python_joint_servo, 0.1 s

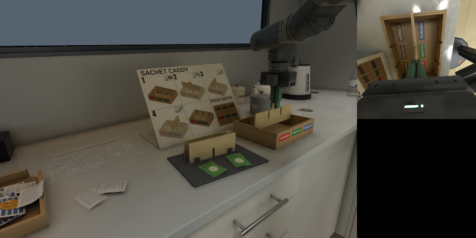R joints 59 40 55 0 84 60, 306 -547 1016, 0 0 -100, -87 49 0, 4. Torso joints 385. Base. Camera 286 269 1203, 44 -85 -29, -89 -45 -5
arm.servo_j([1.037, 0.703, 0.965, -0.004, 1.469, 1.049])
arm.gripper.move(0.004)
torso.move(0.385)
base.move(0.000, 0.000, 0.000)

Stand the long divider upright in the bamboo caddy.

arm.servo_j([1.038, 0.707, 0.974, -0.004, 1.456, 1.048])
arm.gripper.move(0.000)
